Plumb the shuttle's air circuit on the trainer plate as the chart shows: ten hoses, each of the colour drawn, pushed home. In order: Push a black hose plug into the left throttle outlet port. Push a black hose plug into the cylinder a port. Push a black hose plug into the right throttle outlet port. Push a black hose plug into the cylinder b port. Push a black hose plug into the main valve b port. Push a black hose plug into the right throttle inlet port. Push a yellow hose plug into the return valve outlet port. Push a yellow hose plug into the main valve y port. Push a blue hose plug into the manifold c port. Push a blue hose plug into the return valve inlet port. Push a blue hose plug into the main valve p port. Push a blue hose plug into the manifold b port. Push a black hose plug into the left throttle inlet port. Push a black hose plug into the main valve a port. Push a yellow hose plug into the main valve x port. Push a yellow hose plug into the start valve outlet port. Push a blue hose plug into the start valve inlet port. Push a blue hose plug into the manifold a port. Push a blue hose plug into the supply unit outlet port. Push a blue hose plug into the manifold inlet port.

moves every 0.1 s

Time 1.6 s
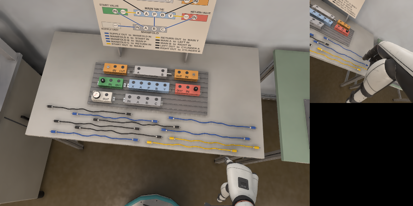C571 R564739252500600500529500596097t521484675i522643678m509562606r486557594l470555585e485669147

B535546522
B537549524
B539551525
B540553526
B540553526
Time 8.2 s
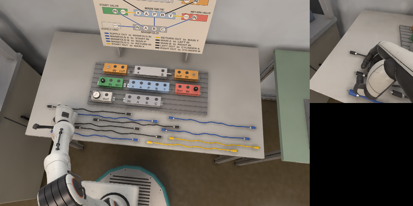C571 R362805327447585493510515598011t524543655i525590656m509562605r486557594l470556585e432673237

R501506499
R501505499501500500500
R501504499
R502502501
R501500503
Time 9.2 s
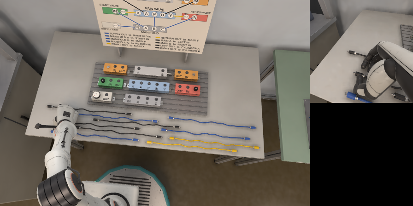C571 R362808329447585494510513599011t524543655i525589656m509562605r486557594l470556585e431674240

R501502499502500501500
R501503498503500501500i499503502
R501504498503500500500
R501504498503501499500
R501504498502501499500
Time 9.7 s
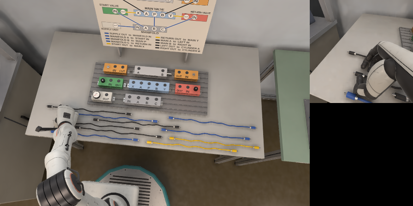C571 R362808329447585499510507599011t524543655i525589656m509562605r486557594l470556585e430674240

R501504498502500499500i499504502
R501504498501500499500t500503500i500499501
Rt500501500i500496501
hold
Rt500499500i500496500
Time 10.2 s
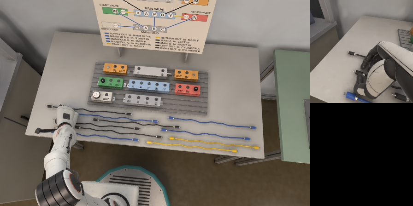C571 R362808330448586502510504599008t525544655i525586656m509562605r486557594l470556585e430674240

Ri501495500
hold
Ri500496501
Ri500496501
hold
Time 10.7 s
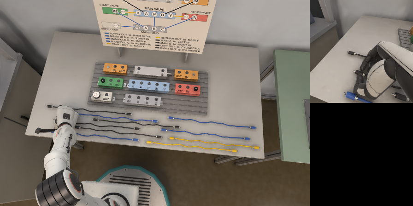C571 R362808330448586502510504599006t525544655i526580656m509562605r486557594l470556585e430674240

Ri500496501
Ri500496501
Ri500496501
Rt500507498i500497498r500500499l500500499
Rt501516494i502490493m500500496r500500496l501500496
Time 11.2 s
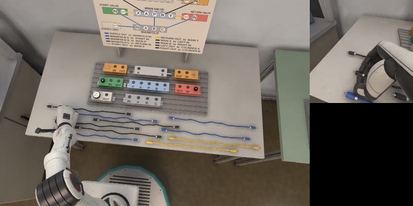C571 R362808329448586501510505599003t525544654i527575656m509562605r486557594l470556585e430674240

Rt502524490i503483489m500500495
Rt503523489i504482488r500500496l501501496
Rt503523490i504480488m500500495r500500496l501501496
Rm500500496r500500496
R501502499m500500496r500501496l501501497
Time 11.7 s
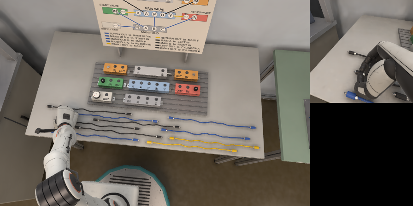C571 R362809329448586501510505599000t524548654i527575656m509562597r486557587l470557578e430674240

Rt503523489m500500496r500501496l500501497
hold
Rm500500496r499501496l500501497
R500501499m500501496l500501497
R500498499
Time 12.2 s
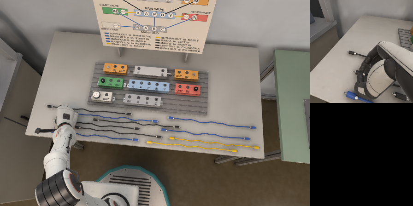C571 R362808329448586501510505599000t524548654i527575656m509562592r486558582l470558574e430674240

R500490499m500502498r500502498l500501498
R501480500501499500500t503521490i504481488m500501498
R507472506501497498500t502517492i503484490m500501498r500502498
R513469512501496495500t502515493i503486491r499502498
R522467522501496490500t503517492i503484490r499502499
